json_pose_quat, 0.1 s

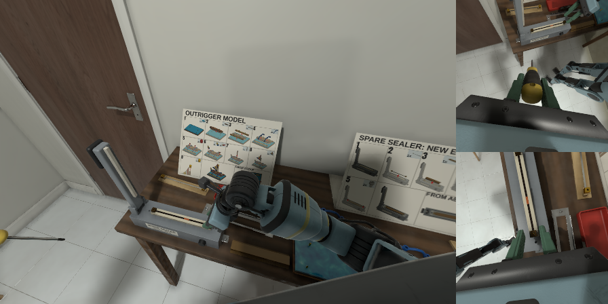R 407 -10 107, 21 43 -88, 90 -43 0, 30. L 316 390 352, 27 -39 -88, -82 -57 0, 33. Base. Head -10 41. Camera 108 -15 642, 74 -14 -66, -18 -98 0
{"right": {"position": [0.407, -0.010, 0.107], "rotation": [0.129, -0.819, -0.519, -0.209], "gripper": 0.030}, "left": {"position": [0.316, 0.390, 0.352], "rotation": [0.112, 0.859, -0.450, 0.217], "gripper": 0.033}, "base": [0.000, 0.000, 0.000], "head": [-0.182, 0.715]}

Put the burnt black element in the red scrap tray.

{"right": {"position": [0.407, -0.010, 0.102], "rotation": [0.129, -0.819, -0.519, -0.208], "gripper": 0.020}, "left": {"position": [0.316, 0.390, 0.353], "gripper": 0.000}, "head": [-0.183, 0.714]}
